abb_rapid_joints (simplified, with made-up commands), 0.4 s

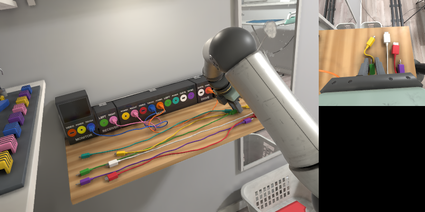R joints -10 35 -49 97 -4 50 77, 484 -331 20, -14 -48 -87, -96 28 0, 20. Torso joints 460. Base. Camera -17 473 482, 72 -57 -40, -66 -73 -15
MoveAbsJ [-9.7,35.1,-48.7,97.0,-4.1,49.7,77.1], v10, fine, tool0;
g_MoveTo 19.6;
Set_torso [459.8];
Set_base [0.0,0.0,0.0];

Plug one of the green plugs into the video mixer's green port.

MoveAbsJ [-11.9,35.0,-49.0,97.6,-4.3,50.3,79.0], v50, fine, tool0;
